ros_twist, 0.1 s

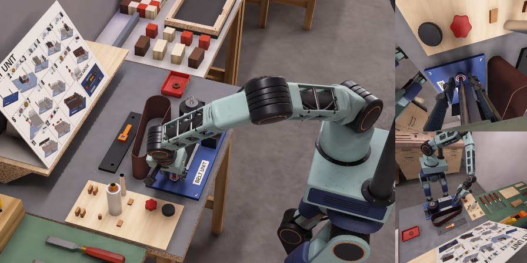R 479 110 33, 1 -42 -91, 100 1 0, 37. Base. Camera 95 1234 1400, 19 -68 -71, -95 -30 3

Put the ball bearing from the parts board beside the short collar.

twist: {linear: {x: 0.000, y: 0.000, z: 0.000}, angular: {x: 0.00, y: 0.00, z: 0.00}}
gripper: {position: 0.046}
cmd_vel: {linear: {x: 0.000, y: 0.000}, angular: {z: 0.00}}
